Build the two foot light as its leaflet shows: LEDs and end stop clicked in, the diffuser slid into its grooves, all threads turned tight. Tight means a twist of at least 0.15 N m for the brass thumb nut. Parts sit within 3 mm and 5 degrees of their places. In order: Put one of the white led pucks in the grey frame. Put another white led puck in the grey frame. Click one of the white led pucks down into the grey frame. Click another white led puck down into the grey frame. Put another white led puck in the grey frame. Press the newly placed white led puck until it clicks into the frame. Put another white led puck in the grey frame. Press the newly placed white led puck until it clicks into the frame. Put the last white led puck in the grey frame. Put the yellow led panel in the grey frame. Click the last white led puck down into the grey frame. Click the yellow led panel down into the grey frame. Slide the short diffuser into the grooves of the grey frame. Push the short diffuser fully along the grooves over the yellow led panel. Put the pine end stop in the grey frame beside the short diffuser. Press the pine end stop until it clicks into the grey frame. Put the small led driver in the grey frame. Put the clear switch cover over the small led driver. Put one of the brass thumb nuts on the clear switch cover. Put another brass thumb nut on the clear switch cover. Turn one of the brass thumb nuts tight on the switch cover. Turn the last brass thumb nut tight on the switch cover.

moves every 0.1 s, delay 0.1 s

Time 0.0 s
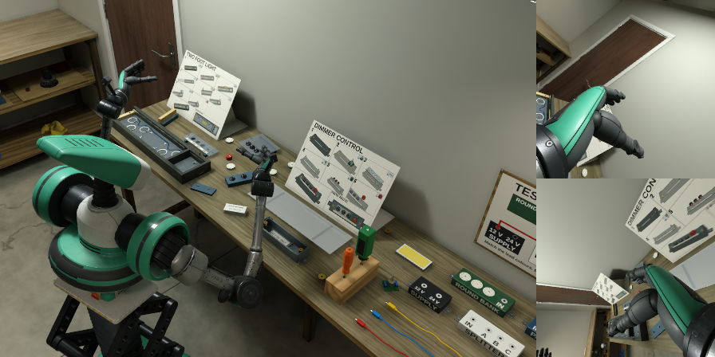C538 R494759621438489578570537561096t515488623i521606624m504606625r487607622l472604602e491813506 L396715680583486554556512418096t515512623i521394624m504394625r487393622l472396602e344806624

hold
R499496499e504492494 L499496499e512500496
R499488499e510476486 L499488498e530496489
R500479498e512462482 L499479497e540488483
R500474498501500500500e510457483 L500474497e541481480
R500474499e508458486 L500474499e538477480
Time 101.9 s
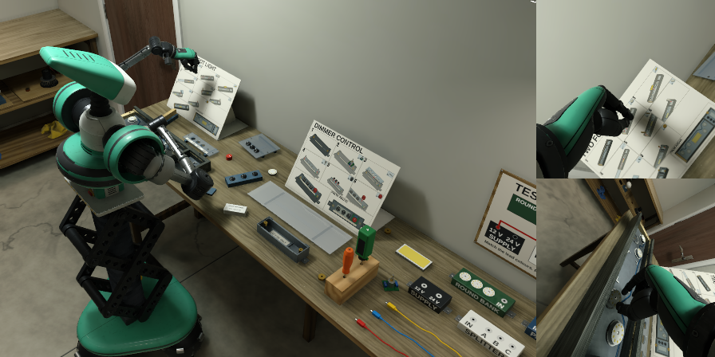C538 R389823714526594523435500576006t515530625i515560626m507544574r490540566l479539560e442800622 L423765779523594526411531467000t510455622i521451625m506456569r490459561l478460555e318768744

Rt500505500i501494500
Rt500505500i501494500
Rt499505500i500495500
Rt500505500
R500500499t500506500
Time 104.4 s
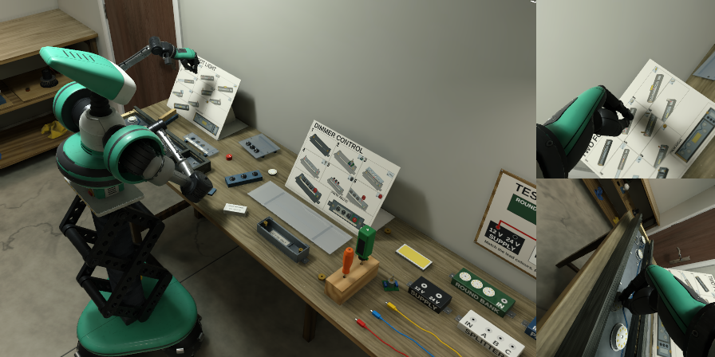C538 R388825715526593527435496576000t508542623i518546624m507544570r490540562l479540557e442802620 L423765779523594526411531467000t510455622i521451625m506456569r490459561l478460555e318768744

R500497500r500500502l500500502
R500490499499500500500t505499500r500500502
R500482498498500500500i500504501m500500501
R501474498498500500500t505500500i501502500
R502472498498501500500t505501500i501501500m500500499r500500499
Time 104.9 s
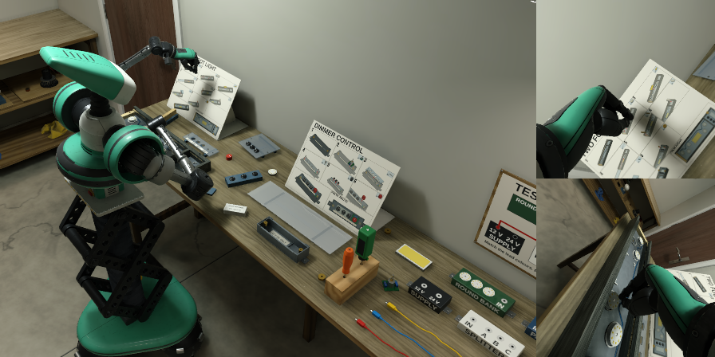C538 R389820714526593525435498576000t509542623i518548625m507544574r490540566l479539559e442801621 L423765779523594526411531467000t510455622i521451625m506456569r490459561l478460555e318768744

R501476497498501500500l500500499
R500483498498500500500t504501500
Rm500500499r500500499
R501498500i500504501
Rl501500499
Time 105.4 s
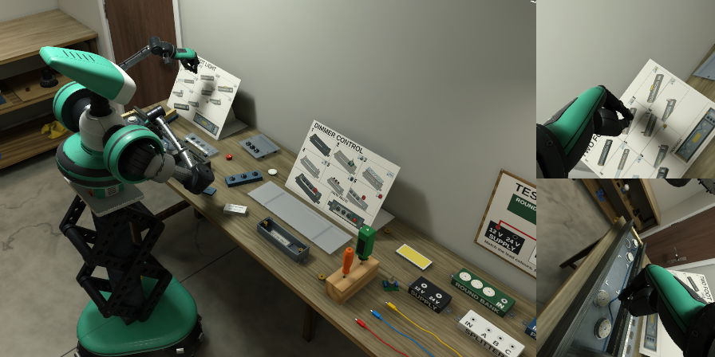C538 R389811713526594522435500576000t509542623i519546624m507544572r490540564l478539558e443797626 L423765779523594526411531467000t510455622i521451625m506456569r490459561l478460555e318768744

hold
hold
Rt503501500m500500499r500500499
hold
Rt503500500i501504502
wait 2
R511496496502503503500t503501499i501501500m500500499r499501499l500500499 L496507500501504501500
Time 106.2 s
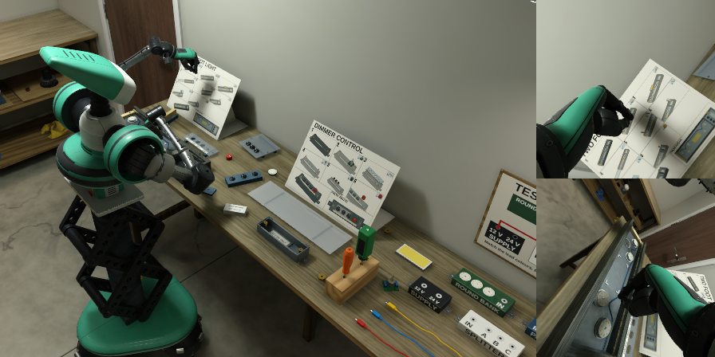C538 R389811713526594522435500576000t510542623i520549625m507544571r491540563l479539557e443797626 L423765779523594526411531467000t510455622i521451625m506456569r490459561l478460555e318768744

R525491492503506506500t502502499i500499499m500500498r499501498 L492516501502508503500t502505501i500497501m500500501
R538486488504508509500t503511496i502490496l500501499 L489524502504512505500t502519502i499484503m500500503r500500502l500500502
R545483486505510511500t502504499i500497499m500500497r500500497l501501498 L487529503505515505500t502529502i498472502m500500505l500500503
R549482484505511511500t502500500i498501500m500500497l500500498 L486532503505517505500t501526500i497474499r500500502
R550482484505512510500t501497501r500501498l500500498 L485532503504517506500t501515499m500500503r500500502
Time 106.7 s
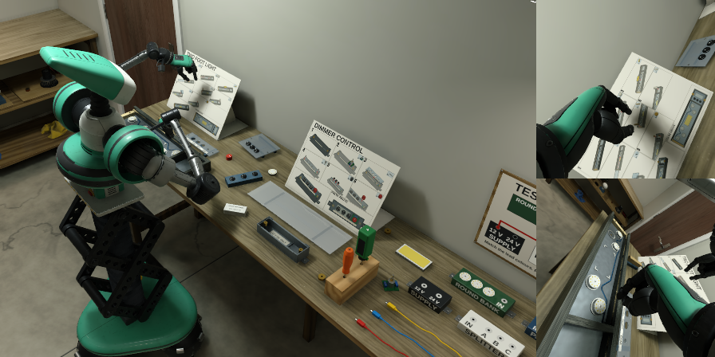C538 R406805708515595526447486584000t511546621i523547624m507544568r490541561l479540555e449799613 L418776780522594527404526487018t512477625i520431629m506456573r490459563l478460558e311769743

R550482484504512508500m500501500 L485532503504517506500i497493498m500500501r500500502l501500501
R549482485503512506500m500500501r500501500l501500500 L485532503505517506500t501502500r500500502
R548483485502513503500r500500501 L485532503505517506500t501500501
R548482485502513502500l500500501 L485532503504517506500l500501501
R548482485501513501500 L485532503504517506500t501499500
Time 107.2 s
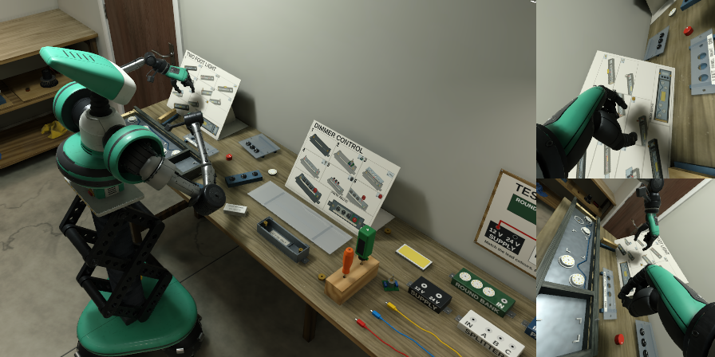C538 R432795700510595529470475592000t510545621i521549624m507544568r490542560l479540554e456796595 L410793782521594528403516520033t513486624i516420626m506456574r490459565l479460559e304770741

R548482485500513500500 L485532502504517506500i499500500
R549482485500513500500i500501501 L485532502504517507500t502500500
R548482485500513500500t502498501 L486531502504516506500
R548482486500514500500 L489525502504513505500
R548482486500514499500 L491519502503510504500
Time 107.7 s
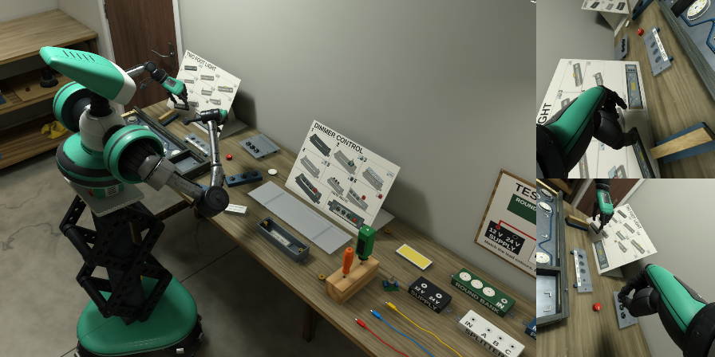C538 R459785692516595527493474596000t510545621i521549625m507544568r490541560l478540555e461790585 L402810783520594528413503549032t515486624i515420626m506456574r490459566l479461560e304773739

R549482485501513499500 L495510501i500501500
R548482485501513500500 L498503500500502501500
R548482485501513500500
R548481485501513500500
R548482485501514500500
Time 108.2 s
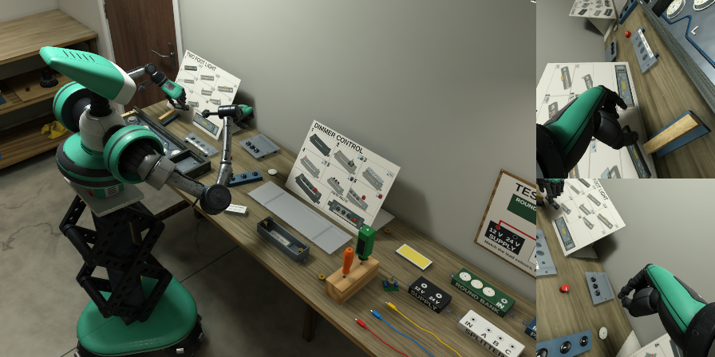C538 R485776685522595524516472595000t510544621i521549625m507544568r490541560l478540555e464784581 L400814783519594529417500555032t515486624i515421626m506456574r490459566l479461560e305774739

R548482485502514500500
R548482485502513499500
R546482486501512499500
R537485488501511500500
R527490491501508500500
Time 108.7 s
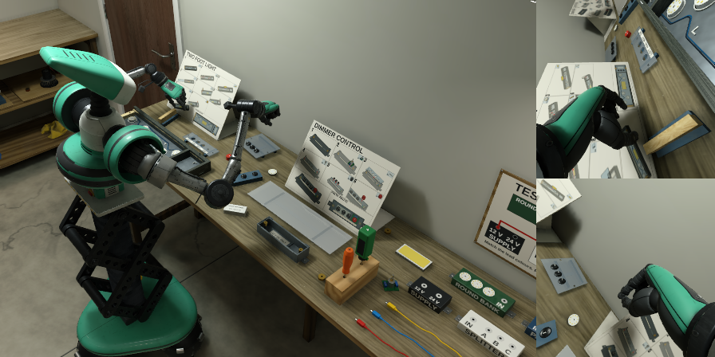C538 R511766677527594521538470587000t510544621i521549625m507544568r490541560l478540555e467778581 L400814783519594529416500555032t515486624i515421626m506456574r490459566l479461560e305774739

R515494495
R505497499500501499500
hold
hold
hold
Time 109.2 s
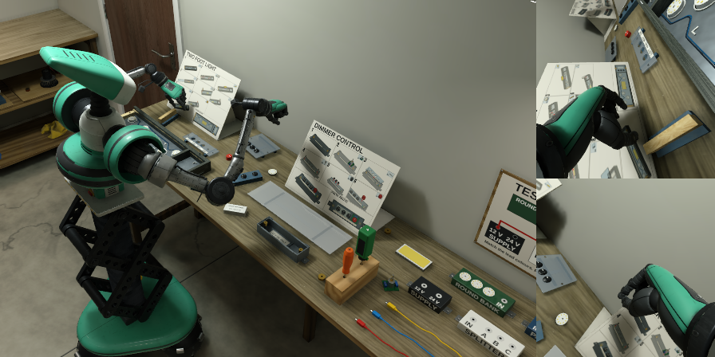C538 R516764676528594520543469585000t510544621i521549625m507544568r490541560l478540555e468776582 L400814783519594529416500555032t515486624i515421626m506456574r490459566l479461560e305774739

hold
B500499500
Ri500500499 B500495500
Rt502499501 B500489500
R501501498 B500483500
B499477499
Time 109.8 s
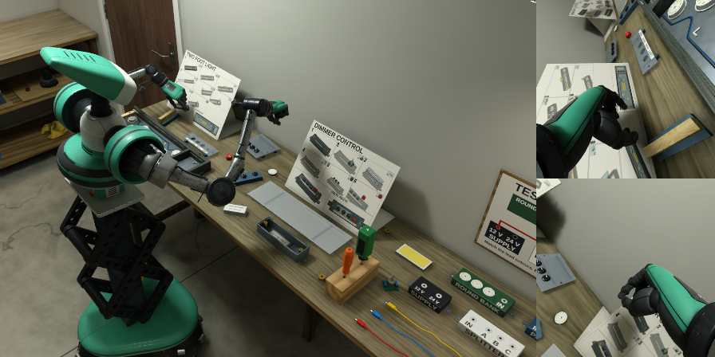C538 R518764674529594520543469585000t510544622i521549624m507544568r490541560l478540555e469776580 L402814782519594528416500555032t515486624i515421626m506456574r490459566l479461560e306774737

Rt502499500 B499471499
B499466499
B499461500
Ri500500501 B499456499
B499452499
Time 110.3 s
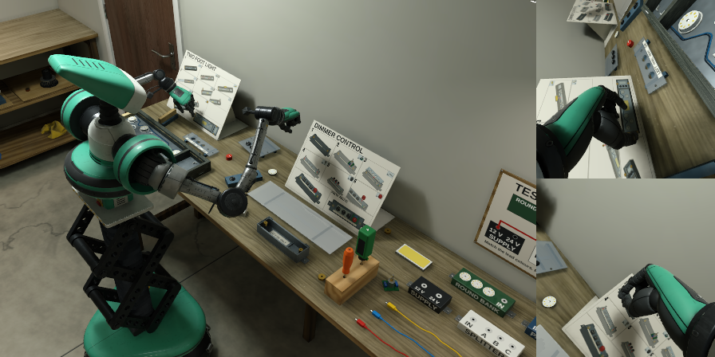C538 R529764660529594520543469585000t510544621i521549624m507544568r490541560l478540555e479776567 L413814768519594528417500555032t515486624i515421626m506456574r490459566l479461560e317774725

Rt502494502i499504501m500500507r500499506l501499505 B499449499
Ri499504501 B499446499
Ri499503501 B499443499
Rt501499501i499500500l500500501 B498440499
Rt501500501 B498438499
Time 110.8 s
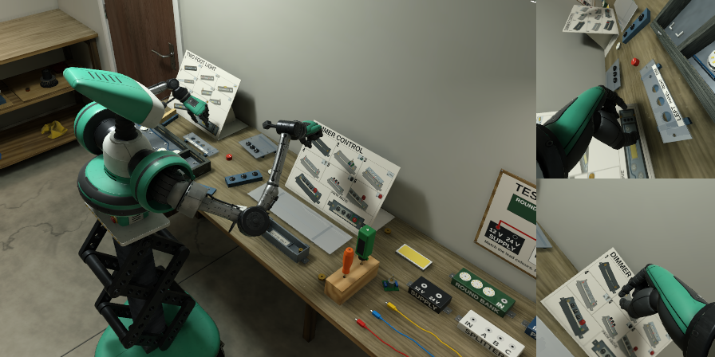C538 R548764637529594519543469585000t512539623i520554627m507544574r490540566l479539560e497776546 L433814745519594528417500555032t515486624i515421626m506456574r490459566l479461560e335774704

Ri499499500 B498437499
Rt502502500i499499500 B499436499
Rt502503500i499499500 B499436498
Rt501501500 B498437498
Rt501509496i501488495m500500498r500500499l500500499 B498438499
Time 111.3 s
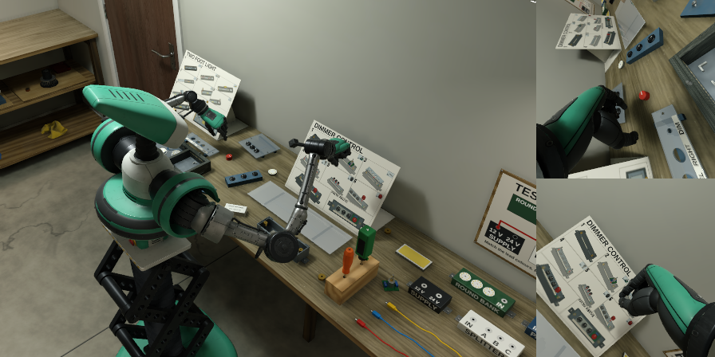C538 R571765610529594519544469584000t514540624i518553626m507544574r490540566l479539560e519776519 L456814719519594528417500556032t515486624i515421626m506456574r490459566l479461560e358774678

Rt503520492i504477490m500500497r500500497l501500497 B499439499
Rt503521491i504477489m500500497 B499441499
Rt503512495i503487494m500500497r500500497l501501497 B498444499
Rt503503499i502497499m500500497r500500497l501500497 B498447499
Rt502500500i498500500m500500497r500500497l500500498 B499451499
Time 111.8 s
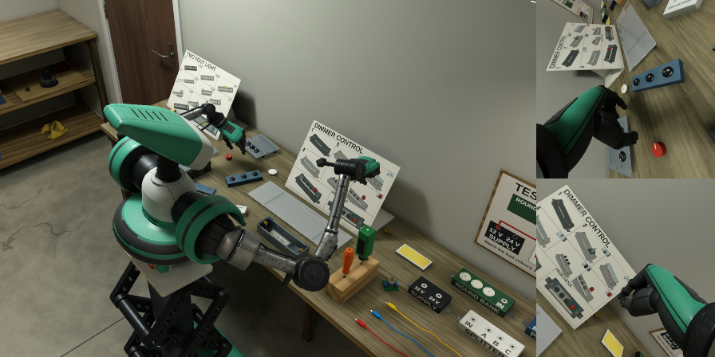C538 R591765584529594519544469584000t512544622i523545624m507544570r490540562l479540556e539776494 L477814694519594528417500556032t515486624i515421626m506456574r490459566l479461560e378774654

Rm500500497r500500497l500500498 B499455499
Rt503499500i499500500r500501498l500501499 B499459499
Rr500501499 B499464499
Rr500501500 B500469499
Rm500500501r500500501l500500501 B500475500
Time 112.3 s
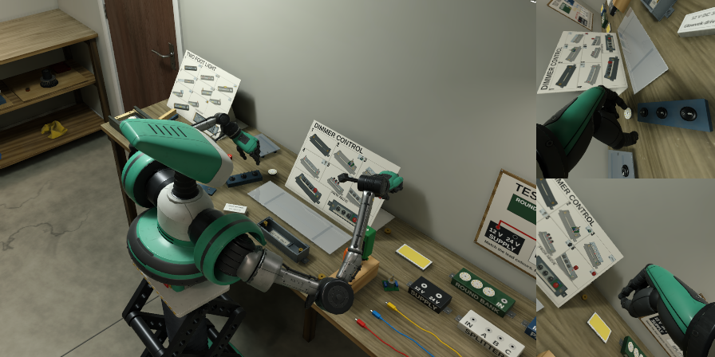C538 R606765566529594519544469584000t510542622i519549625m507544567r490541559l479540554e554776475 L491814676519594528418500557032t515486624i515421626m506456574r490459566l479461560e394774636

Rt503500500 B499480500
B499486500
B500492500
hold
Rt503500500
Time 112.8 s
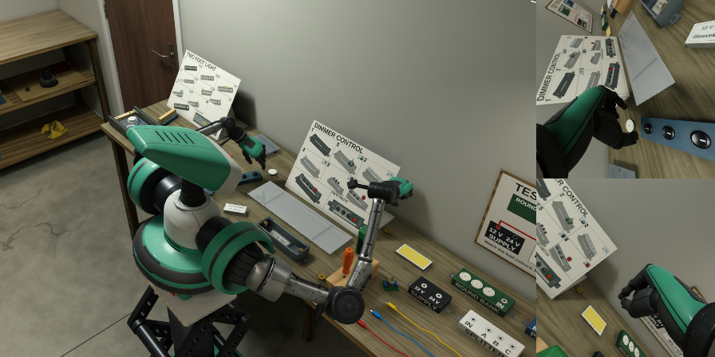C538 R611765560529594519544469584000t510541622i519549625m507544568r490541560l479540555e560776468 L496814670519594528418500557032t515486624i515421626m506456574r490459566l479461560e400774628

hold
hold
hold
L508499505
L517500513
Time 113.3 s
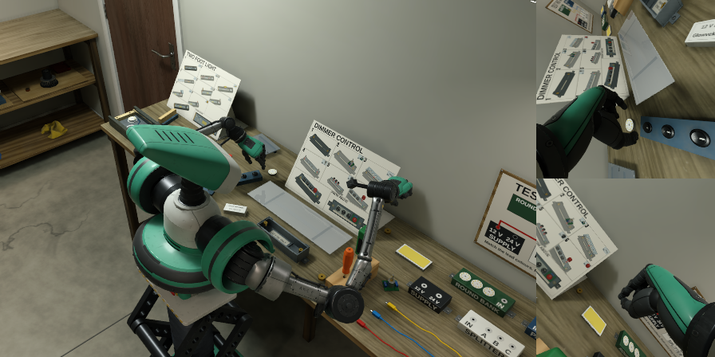C538 R610764561529594519544469584000t511541622i519548625m507544568r490541560l479540555e560776468 L496814671519594528417500557032t515486624i515421626m506456574r490459566l479461560e400774628

L526500520
L531500523
Rt503500500 L528499520
L521499515
L510499508
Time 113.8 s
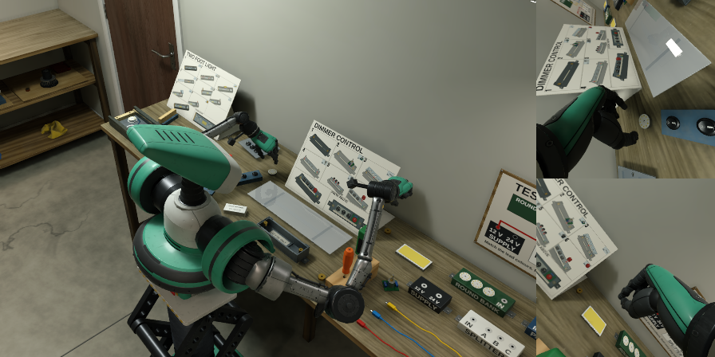C538 R611765561529594519544469584000t511541622i519548625m507544568r490541560l479540555e560776468 L510814681519594528418500557032t515486624i515421626m506456574r490459566l479461560e419777631

hold
hold
L500500500
hold
hold
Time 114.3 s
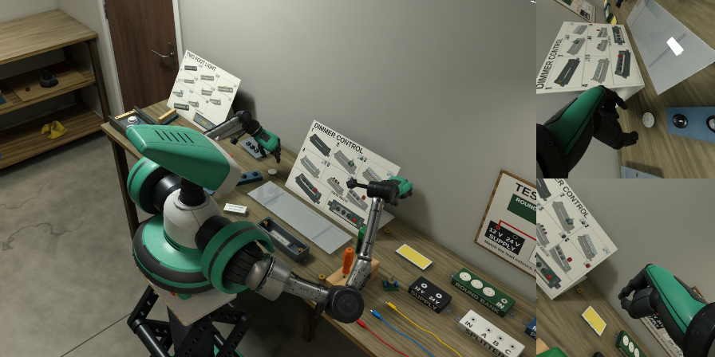C538 R610764561529594519544469584000t511541622i519548625m507544568r490541560l479540555e560776468 L511814682519594528417500557032t515486624i515421626m506456574r490459566l479461560e423776631

Ri500501500
hold
hold
hold
L500509501
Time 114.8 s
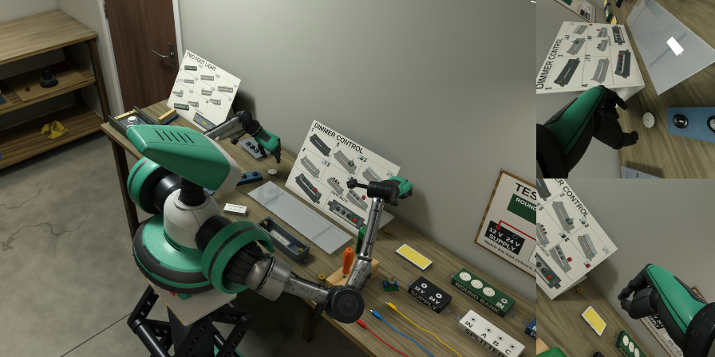C538 R610764561529594519544469584000t510540622i519547624m507544568r490541560l479540555e560776468 L512814682519594528417500556032t515486624i515421626m506456574r490459566l479461560e423776631

L501520502
Rt503500500 L501528501
L500530501
L500527500
L500522500
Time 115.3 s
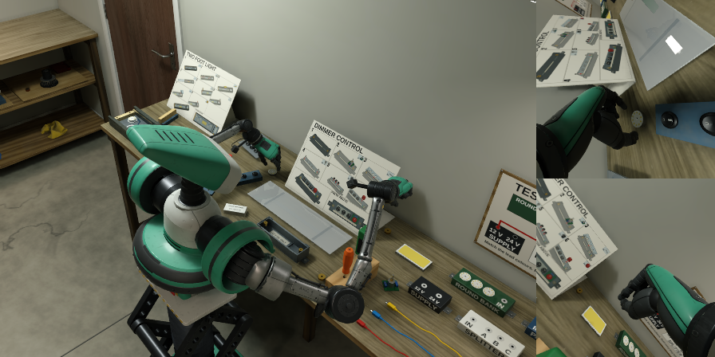C538 R610765561529594519544469584000t510539622i519546624m507544568r490541560l479540555e560776468 L512826683519594528418500557032t515486624i515421626m506456574r490459566l479461560e425779629

L500516500
Ri501504501 L500511499
L500505500
Rt502501500
Ri500504501 Lt500499500
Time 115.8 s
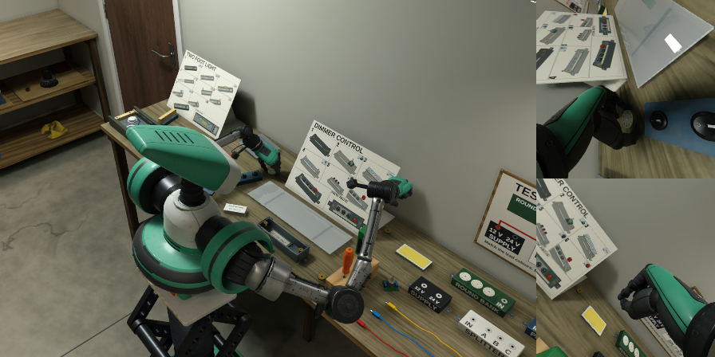C538 R610764560529594519544469584000t511539622i520546624m507544568r490541560l479540555e560776468 L512832683519594528417500556032t515486624i515421626m506456574r490459566l479461560e426782628

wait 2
Rt502500500 L500501501t500495500i500505499
L501499502i500505500
Lt500495500i500505500
Lt500496500i500504500
Lt500496500i500505500
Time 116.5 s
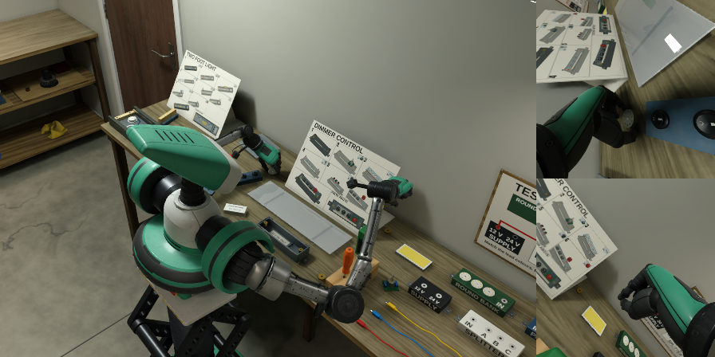C538 R610765561529594519544469584000t510539622i520546624m507544568r490541560l479540555e560776468 L512832683519594528417500556025t515482624i515426625m506456574r490459566l479461560e427782628

Li500505500
Lt500496500i500505500
L500498500t500499500i500502500
L500494500t500495499i500505499m500500499r500500499l500500499
L500488500t501491498i501509497m500500497r500500497l501500497
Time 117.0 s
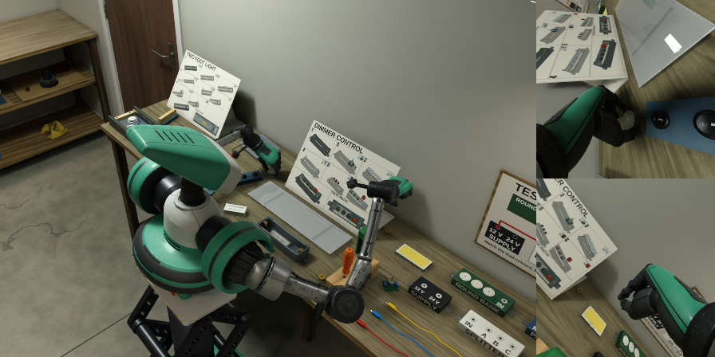C538 R610765561529594519544469584000t510539622i520546624m507544568r490541560l479540555e560776468 L512831683519594528417500556021t515479624i515430626m506456574r490459566l479461560e427781628

L499480499t501490498i501510497m500500497
L499474499t501489498i502511498m500500497r500500497l501499497
L500473500i501510498m500500497r500500497l501499497
L500477500i501511498m500500497
L500487500499500500500t501489498m500500497r500500497l500500498e498492503
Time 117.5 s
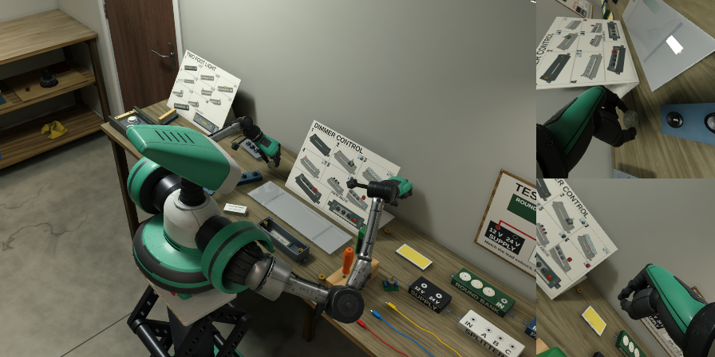C538 R610764561529594519544469584000t510539622i520546624m507544568r490541560l479540555e560776468 L512820683519594529417500557019t515478624i515431625m506456569r490460561l479460555e425779630

L500495500m500500497l500500498
Lt501488498m500500497r500499497l500500498
Lm500500497l500499498
hold
Lm500499498r499499499
hold
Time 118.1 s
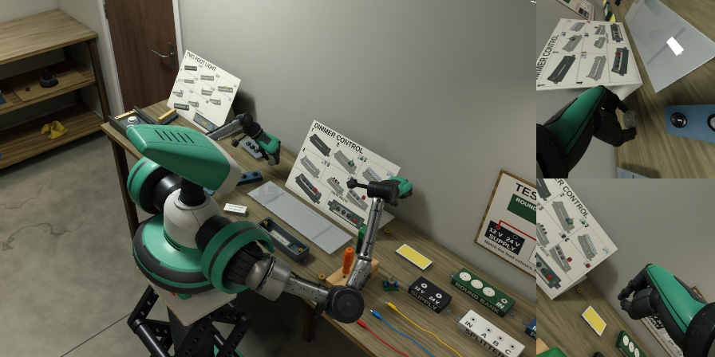C538 R610765561529594519544469584000t510539622i520546624m507544568r490541560l479540555e560776468 L512818683519594528417500556019t515478624i515431625m506456563r490458557l479459552e425776630

Lr499499499l500499499
hold
Rt502496501i501510503m500499504
Rt501483503i501530505m499502524r500500501
Rt499463503i503544503m498521546r500500502l500500502
Rt502456500i504548497m499555549r499501503l501499503
Rt503467498i504532496m501553530r499501503l501498503
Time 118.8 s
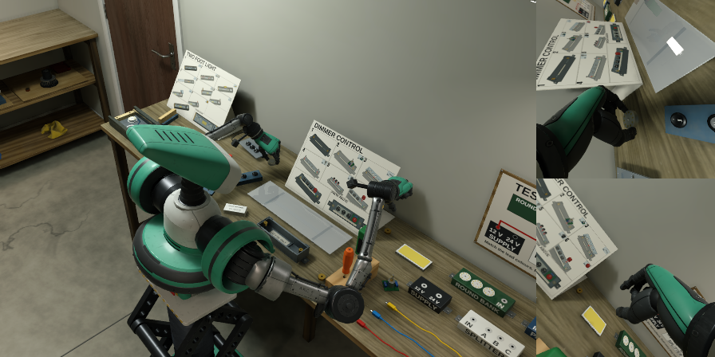C538 R610765561529594519544469584039t511513626i522579629m505554607r490541562l478540556e560776468 L512818683519594528417500556019t515478624i515431625m506455563r490458556l478458551e425776630

Ri502517496m502535508r500500502l500499503
Rt501493498i501510497m501516500r500500502l500500502
Ri500506498m500509500r500499501
R501501500t501501501i500501500m500496500r500499502 L500498499500499500500
R506510501499502502500t501508501i499491501m500489500r500499501 L501491497499496499500
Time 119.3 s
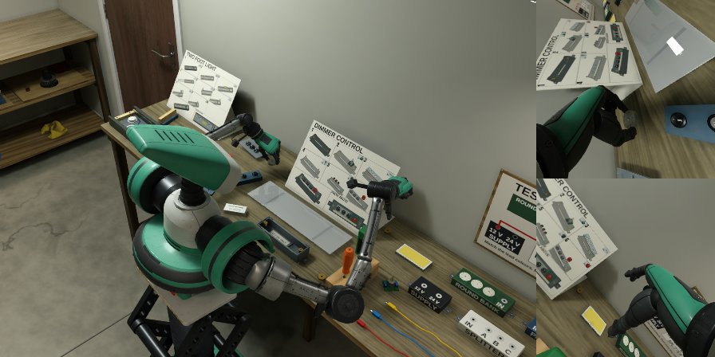C538 R610765561529594519544469584096t514487623i525606624m506605626r490541565l479539559e560776468 L512818683519594528417500556019t515478624i515431625m506455563r490458556l478458551e425776630

R513521501499504505500t501511501i499489501m500489499 L502483495498492497500
R520533502498505507500t500513501i500489500m500495500 L503474492497488495500
R525541503497507508500t500510501i500497500m500495500 L504467490496485495500
R527544503497508508500t500505499i500496500 L504464489496483494500
R528545503497508508500t500496499i500499500m500499500 L504465489496483494500t500489498r500499500
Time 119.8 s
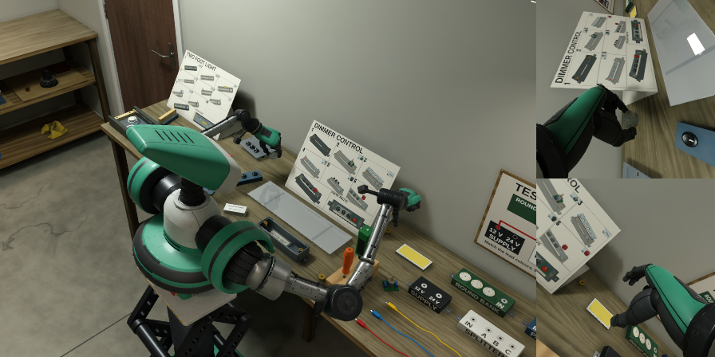C538 R619780562519597513555478581073t515503625i524592626m506591625r490540566l479539559e560778471 L514805680520594527408508538019t515478624i515431625m506455563r490458556l478458551e418776631

R528545503496508508500t500502501i499493500m500495500r500500499l500500499 L503465489495483494500
R528545504496508508500t500500499i500499500m500499500r500500501l501500500 L504465489495483494500
R528545504496508508500r500500501l500500501 L504465489495483494500
R527543503496508507500t500500499l500500501 L504464489495483494500
R522535503496506506500t500505501i500497500m500498500r500500499l500500499 L504464488495484494500
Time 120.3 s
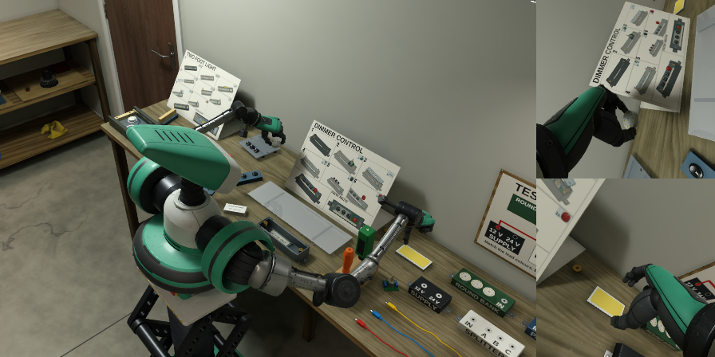C538 R634805563505600504568494573071t515503624i524589626m506589625r490540567l479539560e559779482 L516787674522594526402521507019t515478624i515431625m506455563r490457556l478458551e411773631

R516525502497505504500t500501500i500500499m500501500r500500499l501500500 L504465489495484494500
R509513501i500501500 L504465489495483494500
Ri500502500 L504466489495484495500
L503471490496487496500
L502479493497490497500
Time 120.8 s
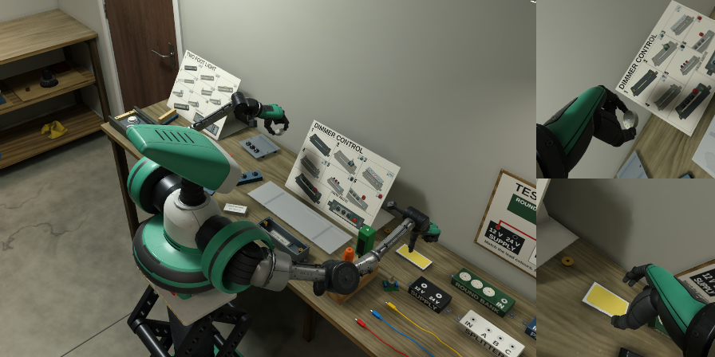C538 R639814564500600500572500569070t515504624i524590625m506589625r490540566l479539560e559777492 L519768668524594525408530476019t515478624i515431625m506455563r490457556l478458551e412769633

L502489496499494498500
hold
L500500500
hold
hold
hold
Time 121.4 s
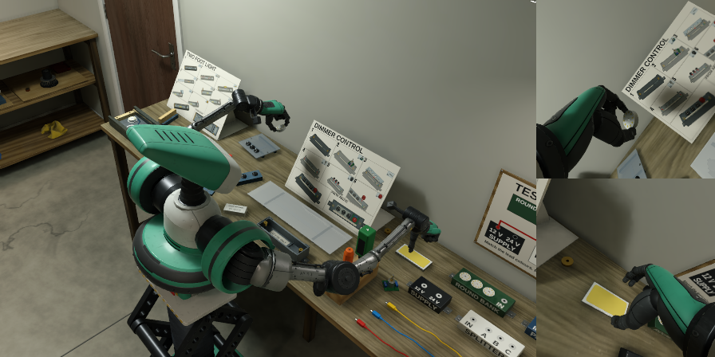C538 R639814564500600500572500569070t515504624i524589625m506589625r490540566l479539560e559777492 L519764667524594526410532469019t515478624i515431625m506455563r490457556l478458551e414768633

R499509501
R499519501
R499527501
R500529500
R500527500
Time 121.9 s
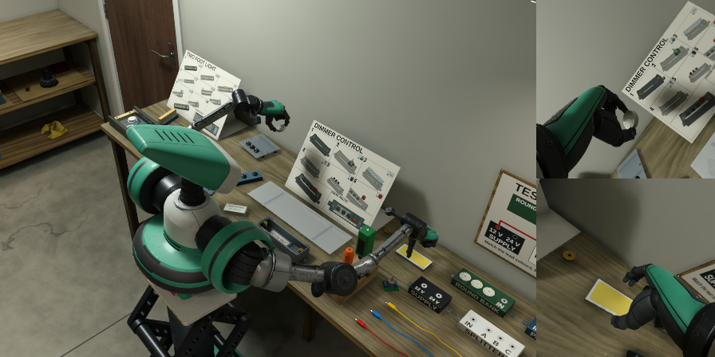C538 R639823564500600500572500569070t515504624i524589625m506589625r490540566l479539560e558779492 L519764667524594526410532469019t515478624i515431625m506455563r490457556l478458551e414768633

R499521501500501500500
R499516500
R500511500
hold
hold
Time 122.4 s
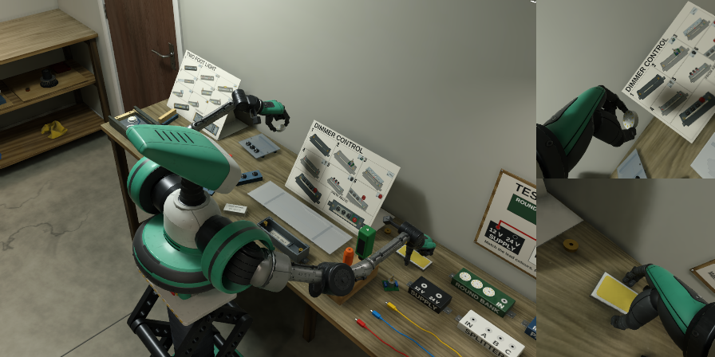C538 R639831564500600501573499568070t515504624i524589625m506589625r490540566l479539560e557781494 L519764667524594526410532469019t515478624i515431625m506455563r490457556l478458551e414768633

hold
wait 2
R499501499499499501500t500506500i500495500m500495500
R500499499
Rt500506500i500495500
R500499500t500505500i500495500m500495500
